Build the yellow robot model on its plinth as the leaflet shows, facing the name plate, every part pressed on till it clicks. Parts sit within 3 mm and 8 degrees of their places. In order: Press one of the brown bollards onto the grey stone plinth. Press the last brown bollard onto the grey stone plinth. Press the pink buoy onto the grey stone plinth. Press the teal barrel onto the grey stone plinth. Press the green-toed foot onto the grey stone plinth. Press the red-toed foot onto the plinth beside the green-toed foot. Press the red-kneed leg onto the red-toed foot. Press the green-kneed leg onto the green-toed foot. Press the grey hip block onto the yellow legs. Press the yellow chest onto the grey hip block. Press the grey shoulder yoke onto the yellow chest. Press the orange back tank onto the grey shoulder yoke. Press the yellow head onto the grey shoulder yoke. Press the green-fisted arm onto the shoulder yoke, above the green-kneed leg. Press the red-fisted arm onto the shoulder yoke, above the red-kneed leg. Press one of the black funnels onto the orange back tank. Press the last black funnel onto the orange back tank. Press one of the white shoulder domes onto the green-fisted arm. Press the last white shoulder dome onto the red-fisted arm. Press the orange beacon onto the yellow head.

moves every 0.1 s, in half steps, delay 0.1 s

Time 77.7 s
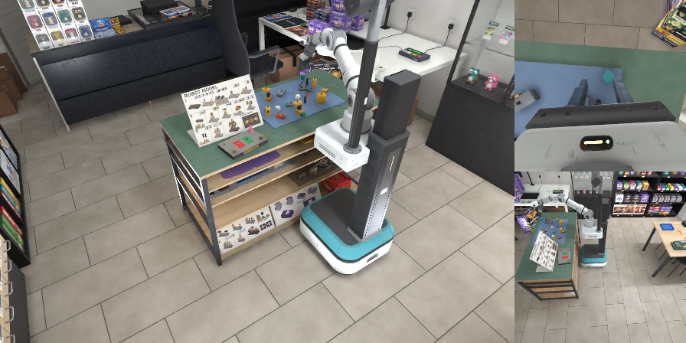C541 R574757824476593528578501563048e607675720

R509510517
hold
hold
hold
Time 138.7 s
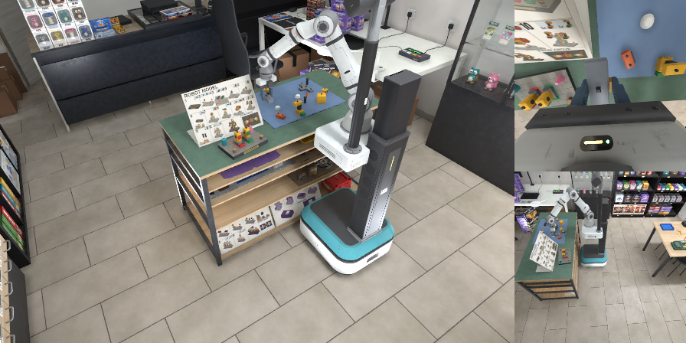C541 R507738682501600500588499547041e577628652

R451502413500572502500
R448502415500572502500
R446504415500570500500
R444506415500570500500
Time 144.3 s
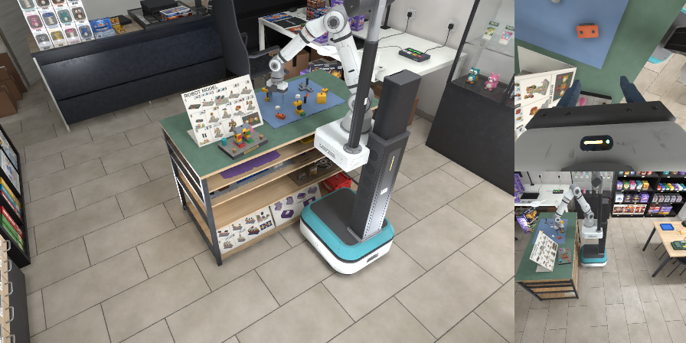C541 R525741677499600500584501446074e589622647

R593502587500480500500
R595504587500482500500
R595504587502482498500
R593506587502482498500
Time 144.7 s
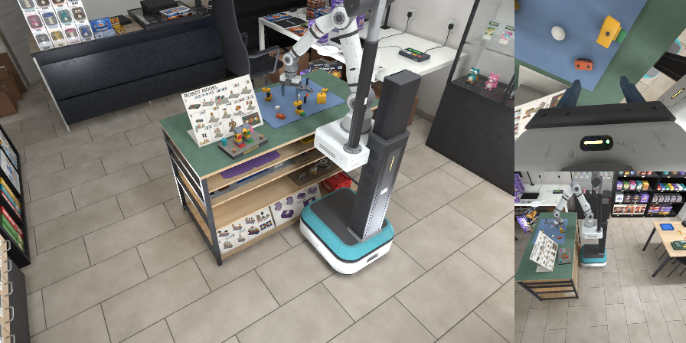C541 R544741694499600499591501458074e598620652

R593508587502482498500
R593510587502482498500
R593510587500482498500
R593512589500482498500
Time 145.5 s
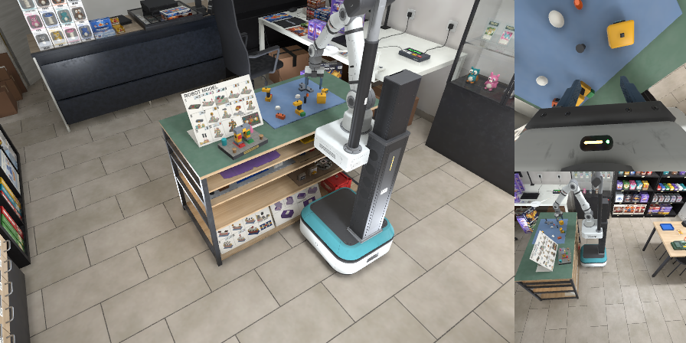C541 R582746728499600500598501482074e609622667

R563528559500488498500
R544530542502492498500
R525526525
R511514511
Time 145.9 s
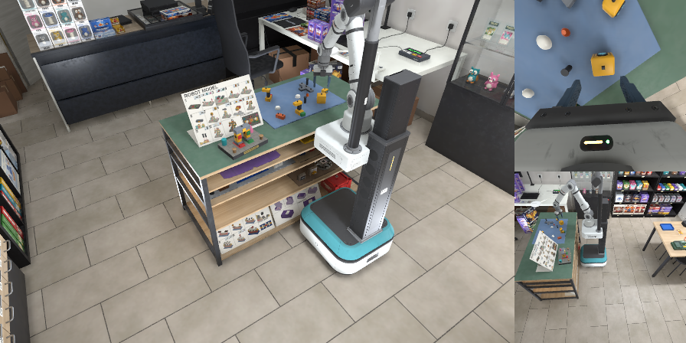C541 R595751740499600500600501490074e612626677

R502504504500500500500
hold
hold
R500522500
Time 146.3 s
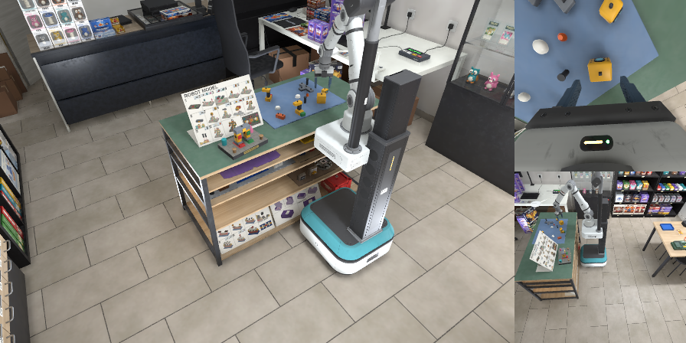C541 R597753741499600500600501491074e613627679

R500548498
R500572500
R500576500
R500566500
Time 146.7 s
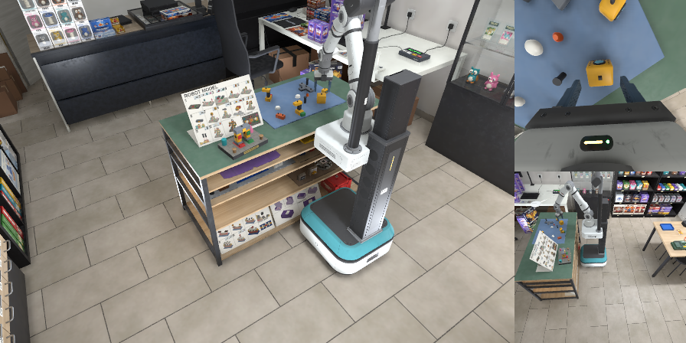C541 R597761741500600500600500491074e611630684

R500548500
R500526500
hold
hold
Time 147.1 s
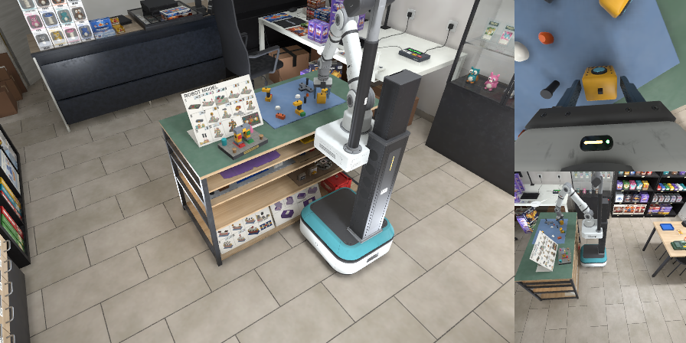C541 R597771741500600500600500491074e610636691

hold
hold
R500500500500500500460
R500500500500500500460
R500500500500500500460
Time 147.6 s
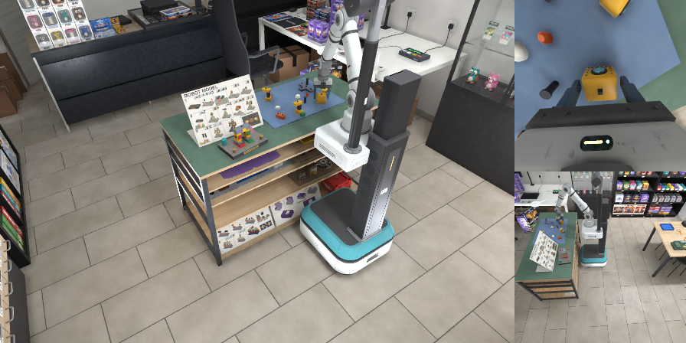C541 R597771741500600500600500491074e610636691

R500498500500500500460
R500498500500500500460
R500500500500500500490
R500496500500500500490
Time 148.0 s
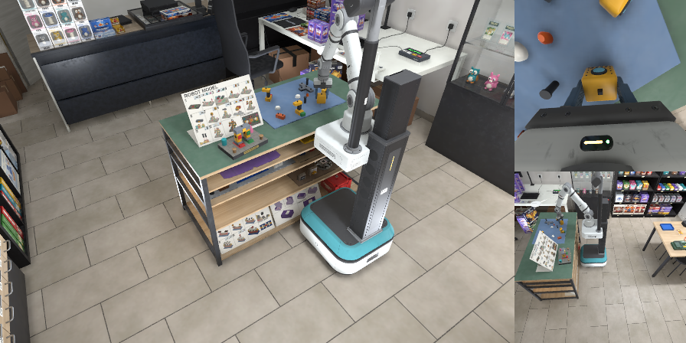C541 R597771741500600500600500491055e610636691

R500472500500498500490
R494444496500496498500
R477424479500480498500
R458420462500462500500
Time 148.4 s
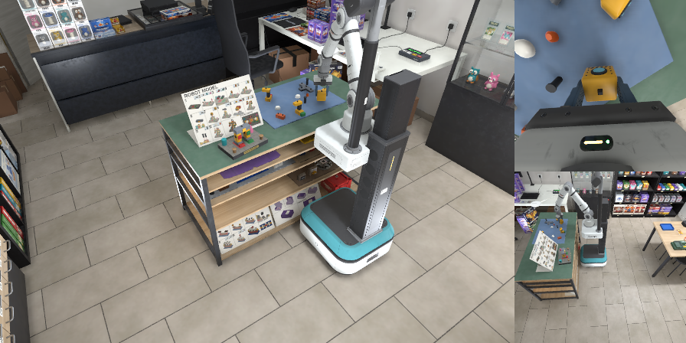C541 R596764741500600501600500493055e610633687

R443428449500448500500
R435442442500440500500
R429454440498436500500
R427462438498434500500
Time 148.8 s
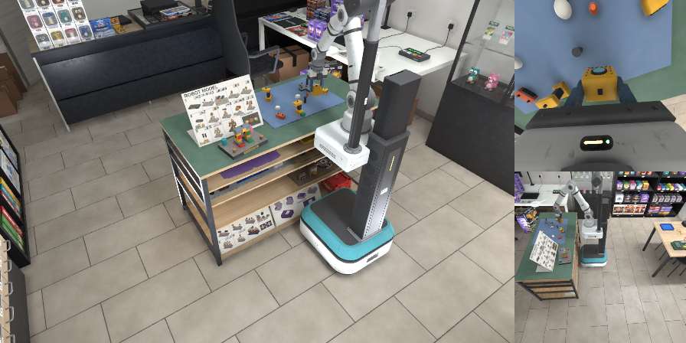C541 R584751731500600501595499530055e608625673

R425466438498434500500
R425468434500434500500
R425472434500434500500
R425474434498434500500
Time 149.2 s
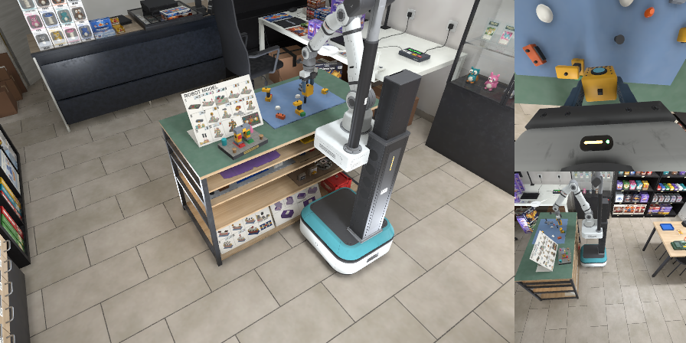C541 R567744716501600501568498573055e604620660

R425478436498432500500
R423478436498432502500
R423478434500432502500
R423480434500434500500
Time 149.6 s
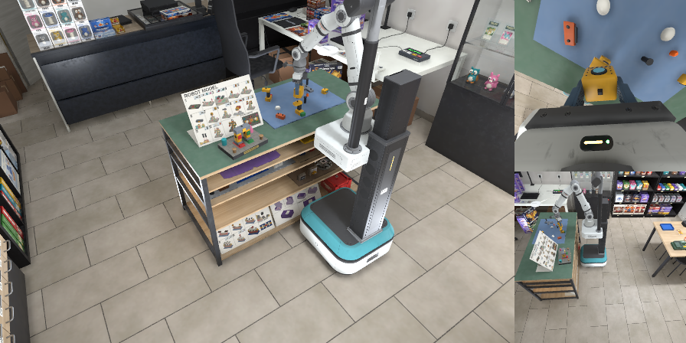C541 R554740705501600501533499594055e601619655

R423482434500434500500
R423484434498432500500
R424484432498432502500
R426486432498432500500
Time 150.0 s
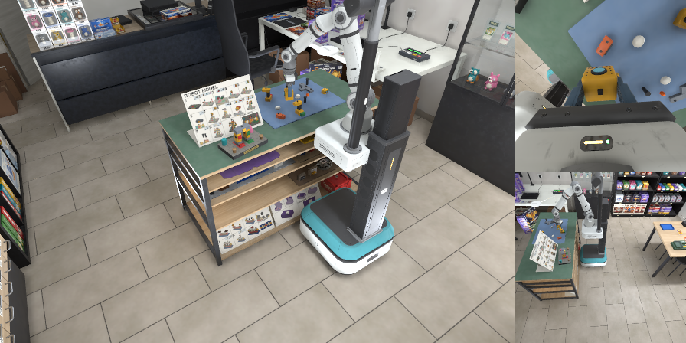C541 R536736690500600501481499598055e596619649

R424486432498432500500
R424488432498432500500
R426488432500434502500
R428490432500434502500
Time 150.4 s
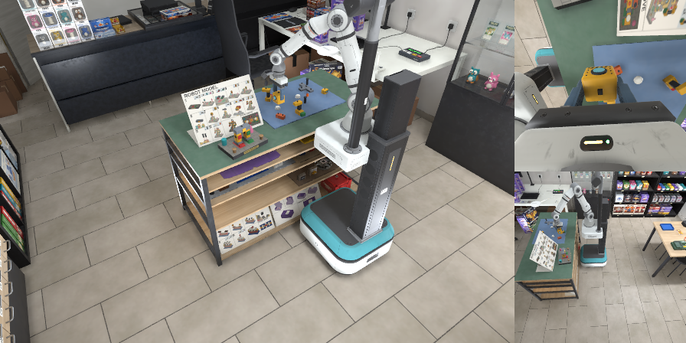C541 R521733677500600501438499579055e590621645

R428490432500432500500
R426492432498432500500
R426492432498432500500
R428492430498432500500
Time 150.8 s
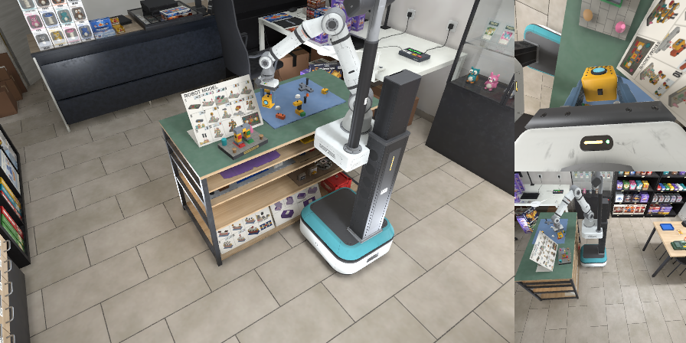C541 R508732665500600501412500547055e584623642

R428494430500432500500
R428496432500432502500
R429498434498432502500
R429498434498432500500
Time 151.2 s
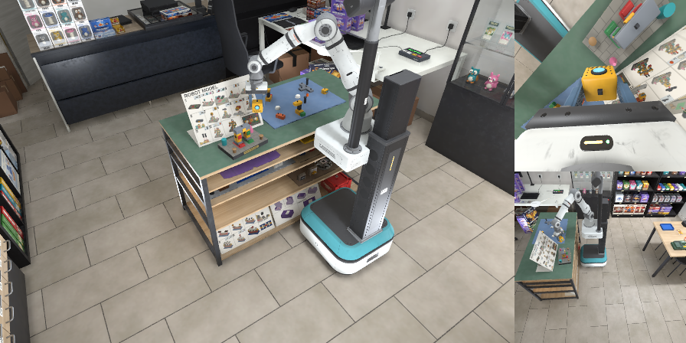C541 R493731651500600501400500501055e575627638

R430500432498434500500
R431504434500434500500
R437510441498440502500
R447516451498448502500
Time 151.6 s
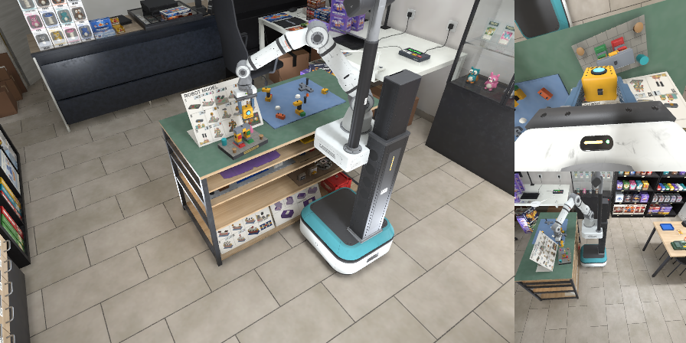C541 R479731638500600501410500456055e565633634

R464528468498466502500
R483536483500482500500
R496528496
hold
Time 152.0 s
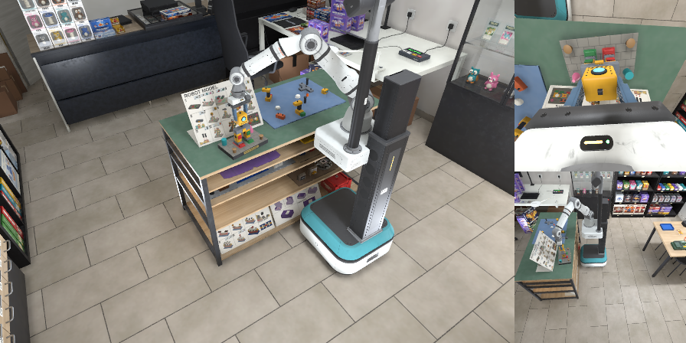C541 R473737632500600500422500438055e557639631

hold
hold
hold
R500508500
R502516500500502502500
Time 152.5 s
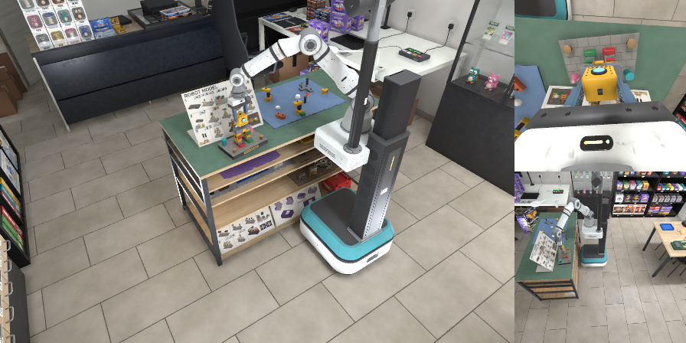C541 R473738632500600500422500438055e557640631

R502520500
R500516500
R500518500
R500522500
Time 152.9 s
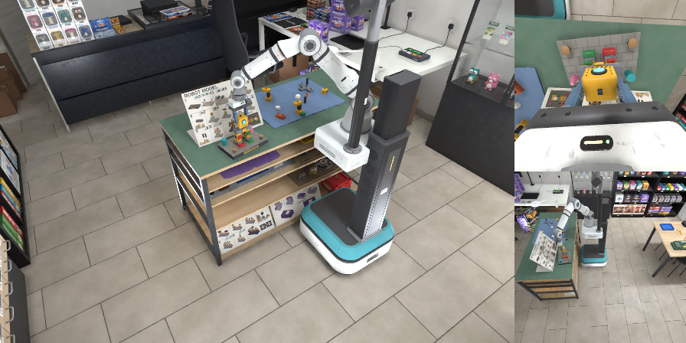C541 R473741632499600500421499439055e556640631

R500524500
R500528500
R500530500
R500526500
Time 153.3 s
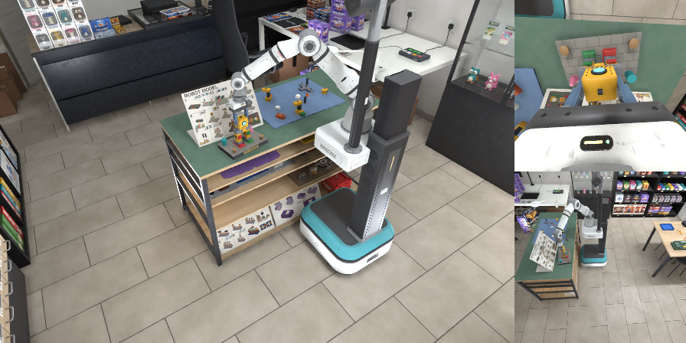C541 R473743632499600500421499439055e555641631

R500514500
R500504500
R500500500
hold
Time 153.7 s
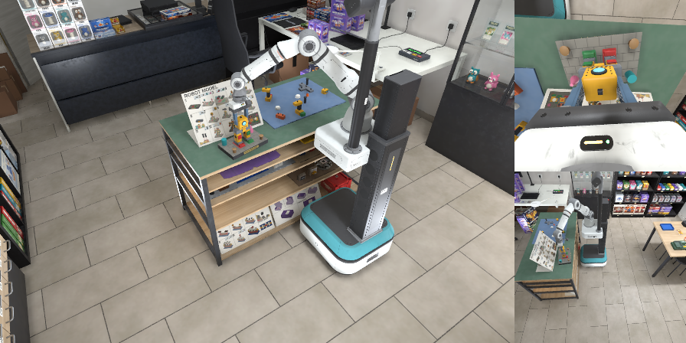C541 R473743632499600500421499439055e555641631

R500500500500500500500
hold
hold
R500502500500500500535
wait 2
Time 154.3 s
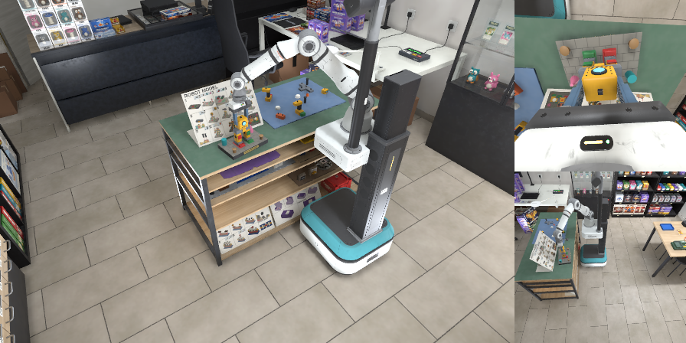C541 R473743632499600500421499439061e555641631

hold
R500498500
hold
hold
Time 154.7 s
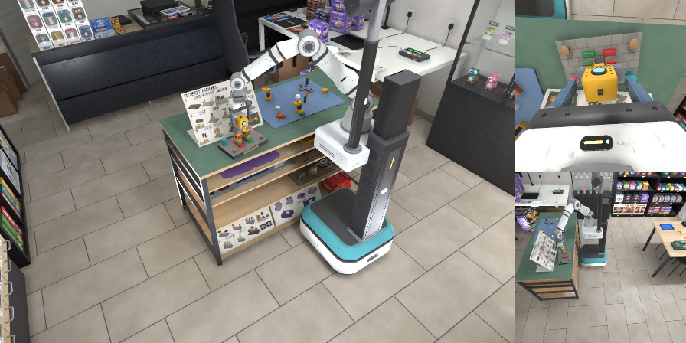C541 R473743632499600500421499439090e555641631

hold
R500486500
R500458500
R509434513500508500500
R524424535500522500500
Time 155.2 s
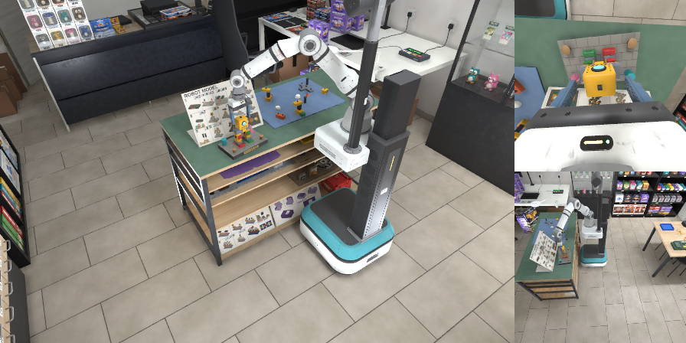C541 R473738632499600500421499439090e556640631

R541438562500536500500
R554460581500548500500
R561480589500556500500
R561490593500558500500
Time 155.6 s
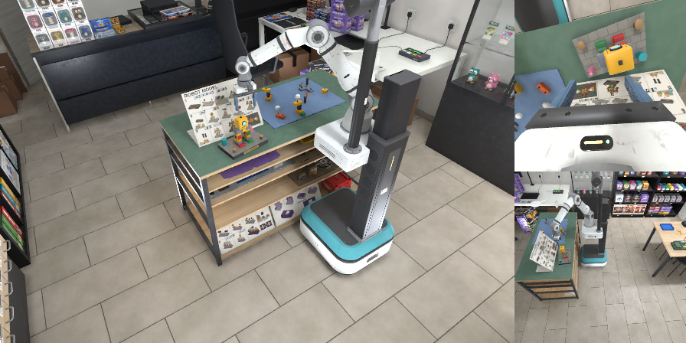C541 R482727645499600500407499462090e566633635

R561494593500558500500
R561498593500558498500
R561500593500558498500
R561504593500558498500
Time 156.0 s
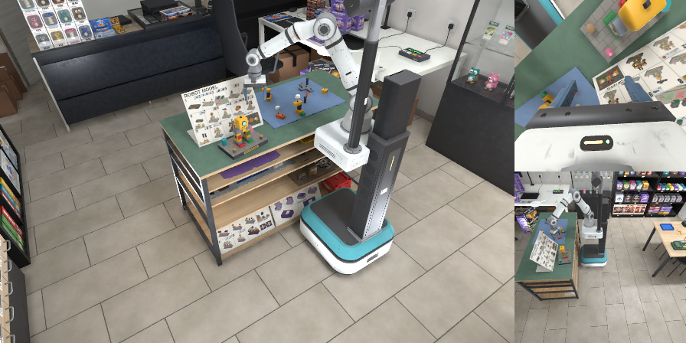C541 R494726664499600500400499502090e575628642

R561504593500558500500
R561506593500558500500
R559508593500556500500
R559508593500556498500
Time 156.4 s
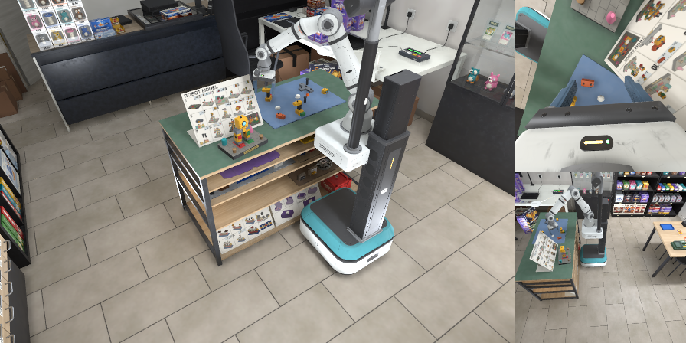C541 R507727682498600499409499542090e581625648

R559510593502558498500
R559510593502558498500
R559512593500558500500
R559514595500556500500
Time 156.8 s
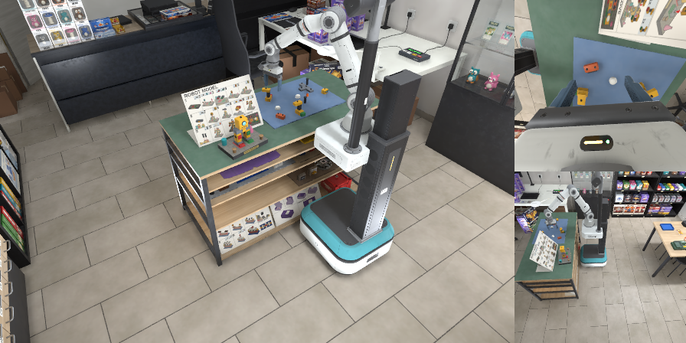C541 R519729701499600500432500574090e586625655

R559516595500556500500
R559516593502556498500
R559516593500558498500
R557518595500558498500
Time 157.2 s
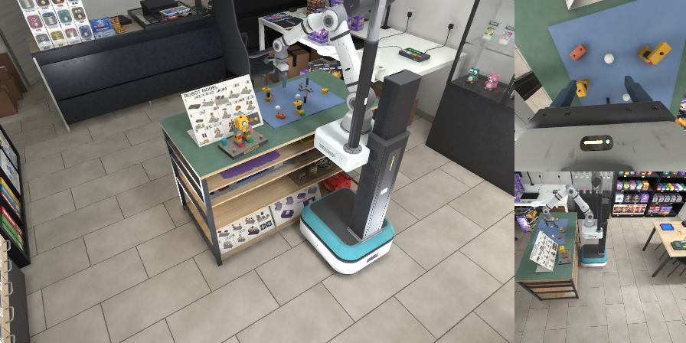C541 R531732720499600500466500594090e589626663

R557518597500558500500
R559520595502556500500
R559522595502556500500
R559524595502556498500
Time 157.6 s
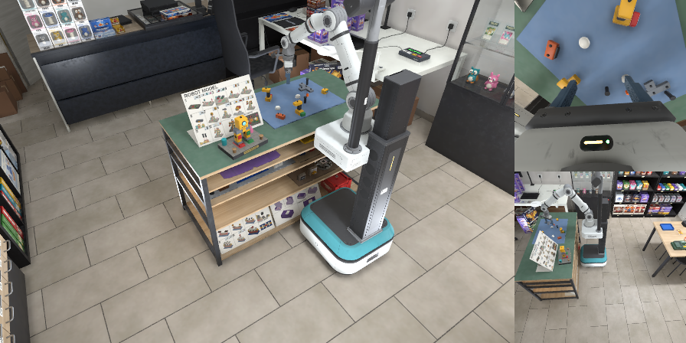C541 R543736739499600500506500600090e591630674

R559526595500556498500
R559528595500556500500
R559530593500556500500
R559534593502556500500
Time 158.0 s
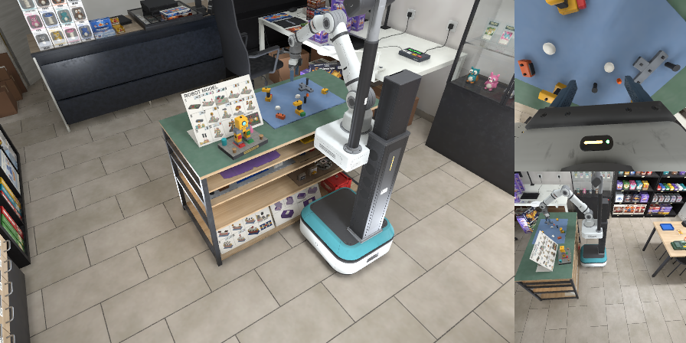C541 R556742760499600500548501588090e594639689

R557538593502556498500
R557542593502554498500
R554548585500550500500
R548554575500544500500
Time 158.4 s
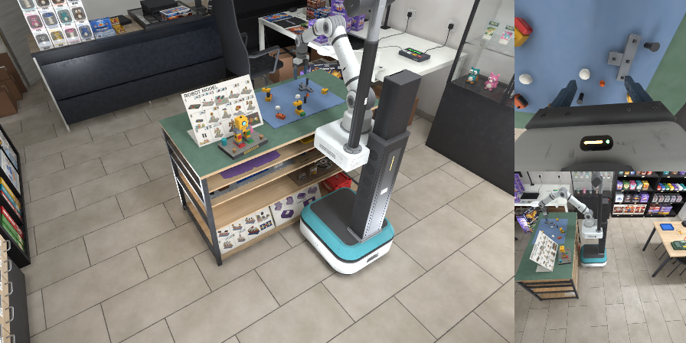C541 R567749776500600500574500567090e597646698

R537554556502534500500
R522552535502522500500
R511538517502510500500
hold
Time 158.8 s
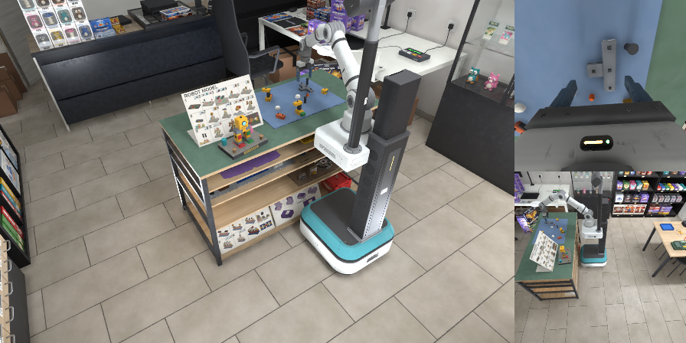C541 R573760786499600500587501549090e599657708

R500504502
R498498500500500500500
hold
hold
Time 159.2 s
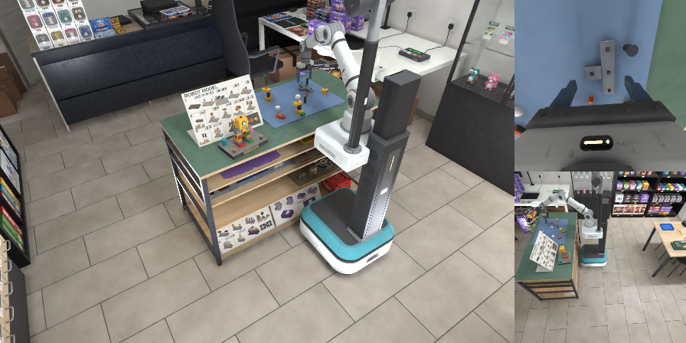C541 R574761787500600500587500549090e599659709

R500520498
R500542498
R500562498
R500564500
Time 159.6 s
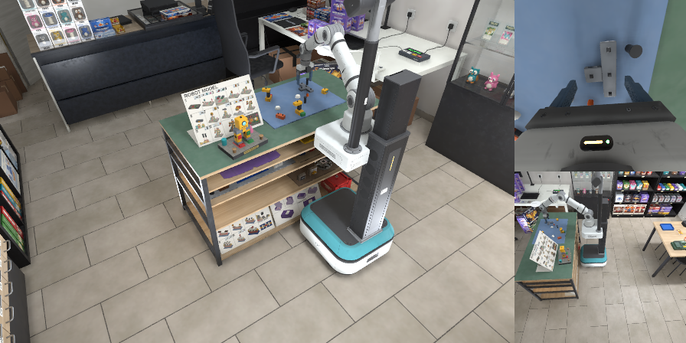C541 R574767787500600500587500549090e599661710

R502556498
R502542500
R500522500
hold
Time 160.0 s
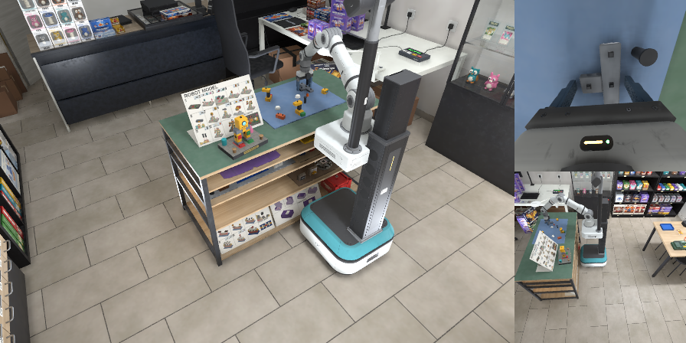C541 R574777787500600500587500549090e598666714

hold
hold
R500500500500500500460
R500500500500500500460
R500500500500500500460
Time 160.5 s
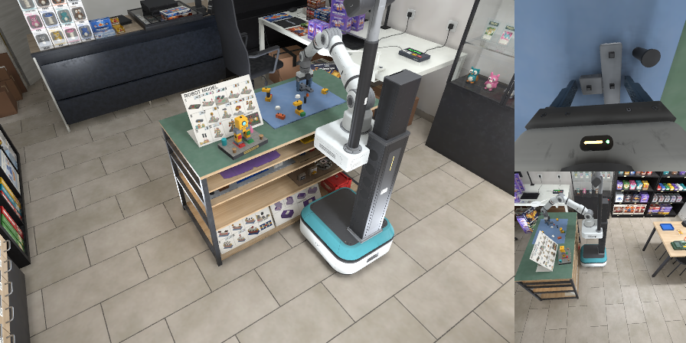C541 R574778787500600500587500549081e598667714

R502500500500500500460
R500500500500500500460
R500500498500500500490
R500494498500500500490
